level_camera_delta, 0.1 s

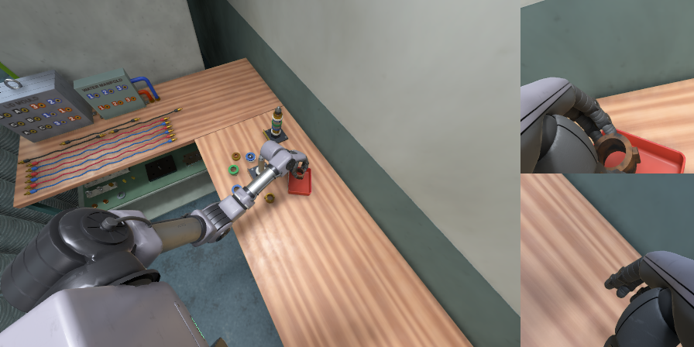R 375 777 -283, 0 100 0, 74 0 67, 96, tips 15 -12 123, 26 105 124, 5 106 125, -16 106 122, -40 102 103. L 179 757 406, 24 94 -24, -74 2 -67, 35, tips 14 -21 124, 23 -72 125, 5 -70 125, -12 -43 56, -28 -40 50. Base. Head 48 62. Camera 879, 0 89 47, 100 0 0

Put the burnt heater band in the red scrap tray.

R499500500500500500500 L508526498501500500485t507454479i498525492m500524490r500500500l500500500 B500500500 E499500
